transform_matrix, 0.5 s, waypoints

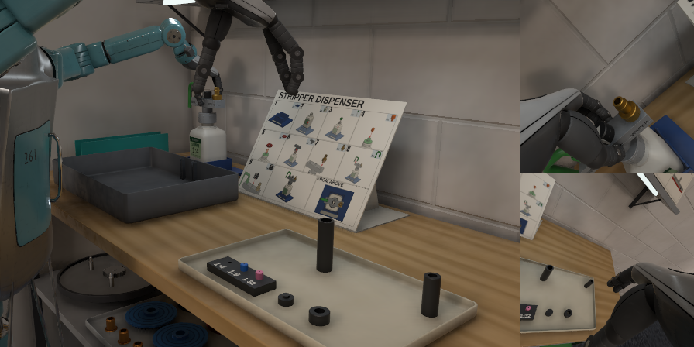R 502 -281 334, 0 0 -100, 100 0 0, 96, tips 15 -12 123, 21 106 124, 4 106 125. L 461 642 221, 0 0 -100, -82 -58 0, 32, tips 15 -24 124, 23 -70 125, 7 -70 125. Base. Camera 449 -960 381, 10 97 -23, 99 -11 1
right matrix: 0.000 1.000 0.000 0.502 1.000 0.000 0.000 -0.281 0.000 0.000 -1.000 0.334; gripper: 0.096; thumb: 0.015 -0.012 0.123; index: 0.021 0.106 0.124; middle: 0.004 0.106 0.125
left matrix: 0.578 -0.816 0.000 0.461 -0.816 -0.578 0.001 0.642 -0.001 0.000 -1.000 0.221; gripper: 0.032; thumb: 0.015 -0.024 0.124; index: 0.023 -0.070 0.125; middle: 0.007 -0.070 0.125
base: 0.000 0.000 0.000

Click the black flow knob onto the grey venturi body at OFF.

left matrix: 0.488 -0.873 0.000 0.461 -0.873 -0.488 0.001 0.641 -0.001 0.000 -1.000 0.221; gripper: 0.013; thumb: 0.018 -0.055 0.114; index: 0.021 -0.054 0.120; middle: 0.005 -0.054 0.119
